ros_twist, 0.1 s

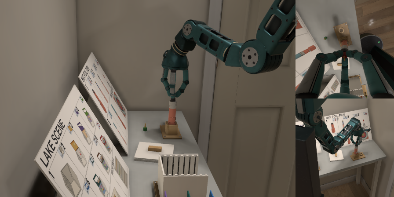R 543 -137 164, 0 0 -100, -99 11 0, 9, tips 0 -14 153, 11 6 153, -10 6 152. Base. Camera -49 835 511, 56 -77 -31, -80 -60 3

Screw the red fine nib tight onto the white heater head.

twist: {linear: {x: -0.010, y: 0.006, z: 0.000}, angular: {x: 0.00, y: 0.00, z: 0.00}}
gripper: {position: 0.000}
thumb: {thumb_x: 0.000, thumb_y: 0.000, thumb_z: 0.000}
index: {index_x: 0.000, index_y: 0.000, index_z: 0.000}
middle: {middle_x: 0.000, middle_y: 0.000, middle_z: 0.000}
cmd_vel: {linear: {x: 0.000, y: 0.000}, angular: {z: 0.00}}
